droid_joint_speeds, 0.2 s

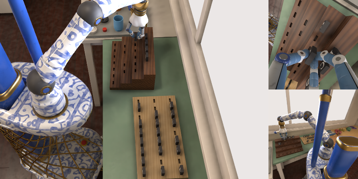R joints -53 44 17 69 -10 72 50, 300 502 181, -7 -3 -100, 94 33 -8, 7, tips 0 -17 146, 6 6 144, -6 6 144. Torso joints 519. Base. Camera 638 -535 1218, -19 55 -81, 94 33 1

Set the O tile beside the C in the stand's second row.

[-0.12, 0.25, -0.03, -0.16, -0.02, -0.09, 0.10, 1.00, 0.000, 0.000, 0.000, -0.008, 0.002, -0.003, 0.009, 0.004, 0.000, 0.000, 0.000, 0.000, 0.00]
